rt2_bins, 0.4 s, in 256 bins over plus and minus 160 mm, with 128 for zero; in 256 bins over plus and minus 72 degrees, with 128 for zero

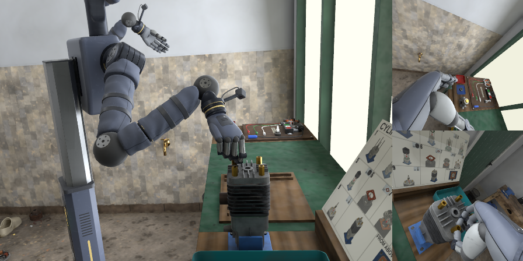R 215 -612 243, 1 0 -100, -5 -100 0, 2, tips 16 34 106, 19 58 108, 7 45 63, -10 42 56, -22 42 51. L 478 371 555, 64 -54 -54, -44 -84 32, 96, tips 15 12 123, 21 -106 124, 4 -106 125, -13 -107 122, -28 -104 102. Base. Camera -273 -1347 576, 45 86 -26, 88 -48 -7

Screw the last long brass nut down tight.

0 128 128 127 128 128 128 255 128 125 130 127 132 130 128 128 128 128 128 128 128 128 128 128 128 128 128 128 128 0 128 128 128 128 128 128 128 128 128 128 128 128 128 128 128 128 128 128
